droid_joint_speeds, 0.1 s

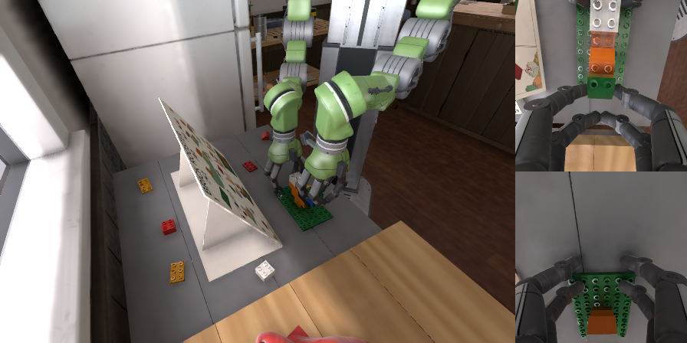R joints -11 -9 44 73 138 128 7, 494 -96 19, 7 8 -99, -76 65 0, 46, tips 18 -31 147, 18 31 147, -18 30 147, -18 -30 147. L joints -18 27 35 45 130 137 108, 593 22 101, -2 -3 -100, -78 63 0, 26, tips 18 20 147, 18 -22 146, -18 -7 142, -18 7 142. Torso joints 649. Base. Camera 1031 68 559, -67 -33 -66, -39 92 -5

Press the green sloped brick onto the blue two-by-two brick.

[0.00, 0.00, 0.00, 0.00, 0.00, 0.00, 0.00, 0.64, 0.000, 0.000, 0.000, 0.000, 0.000, 0.000, 0.000, 0.000, 0.000, 0.000, 0.000, 0.000, -0.02, -0.05, 0.01, 0.04, 0.00, -0.01, 0.03, 0.91, 0.008, 0.014, 0.000, 0.000, 0.000, 0.000, 0.000, 0.000, 0.000, 0.000, 0.000, 0.000, -0.001, 0.000, 0.000, 0.00]
